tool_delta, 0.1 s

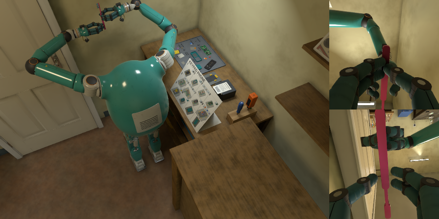R -424 929 1402, -88 3 -47, 47 -1 -89, 21, tips 0 -19 145, 12 19 146, -12 19 146. L -447 991 1386, 89 1 45, -45 -1 89, 0, tips 0 7 145, 12 -6 147, -12 -6 146. Base. Camera 2275, -2 82 58, 100 3 0

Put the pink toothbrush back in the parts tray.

R500500490500500500501t500500500i500500500m500500500 L500500500t500492497i500506498m500504498 B500500500
